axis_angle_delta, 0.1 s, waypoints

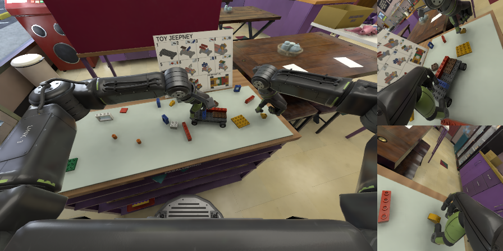R 514 -370 38, -1 0 -100, 0 -100 0, 21, tips 17 22 106, 17 72 108, 6 44 74, -10 40 66, -21 39 60. L 465 -48 81, -1 0 -100, -75 66 1, 22, tips 16 -21 107, 17 -73 107, 6 -44 74, -10 -40 66, -22 -39 60. Base. Head 0 52. Camera 98 -1 476, 61 0 -79, 0 -100 0

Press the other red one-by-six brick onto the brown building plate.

right position: 0.0 -0.1 -0.1; rotation: -0.30 0.21 0.93 0.2; gripper: 2.1; thumb: 0.0 0.0 0.0; index: 0.0 0.0 0.0; middle: 0.0 0.0 0.0; ring: 0.0 0.0 0.0; little: 0.0 -0.1 -0.1
left position: -2.7 3.5 -0.4; rotation: -0.01 0.00 -1.00 16.9; gripper: 2.3; thumb: 0.1 0.1 0.0; index: 0.0 -0.1 0.0; middle: 0.0 0.0 -0.1; ring: 0.0 0.0 0.0; little: 0.0 0.0 0.0
base: 0.0 0.0 0.0
head: -0.2 -0.2
